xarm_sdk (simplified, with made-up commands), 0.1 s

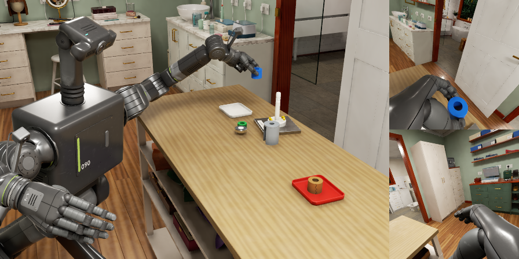R 389 -303 227, 50 65 -58, 87 -42 28, 96, tips 15 -12 123, 21 106 124, 4 106 125, -13 107 122, -28 104 102. L 292 756 213, 69 27 -67, 37 -93 0, 35, tips 15 -20 125, 24 -70 125, 7 -71 125, -10 -43 56, -22 -42 51. Base. Camera 888 -785 699, -46 79 -41, 87 49 -2
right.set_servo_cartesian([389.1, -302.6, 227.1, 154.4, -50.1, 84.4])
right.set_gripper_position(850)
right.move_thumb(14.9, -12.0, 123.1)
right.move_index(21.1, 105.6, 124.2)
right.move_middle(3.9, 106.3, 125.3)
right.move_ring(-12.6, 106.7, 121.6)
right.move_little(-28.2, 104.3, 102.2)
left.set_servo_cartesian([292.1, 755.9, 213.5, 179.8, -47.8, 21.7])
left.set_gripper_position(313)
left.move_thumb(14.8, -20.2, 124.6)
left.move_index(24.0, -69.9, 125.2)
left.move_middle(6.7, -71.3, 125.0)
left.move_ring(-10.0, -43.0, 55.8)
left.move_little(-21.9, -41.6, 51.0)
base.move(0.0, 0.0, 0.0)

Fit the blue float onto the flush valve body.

right.set_servo_cartesian([389.3, -302.6, 227.2, 154.5, -50.2, 84.4])
left.set_servo_cartesian([338.4, 739.7, 223.2, 180.0, -48.2, 17.5])
left.set_gripper_position(181)
left.move_thumb(15.2, -33.2, 122.4)
left.move_index(22.6, -63.6, 123.7)
left.move_middle(6.4, -65.2, 123.3)
left.move_ring(-10.3, -42.6, 56.0)
left.move_little(-21.3, -41.3, 51.0)
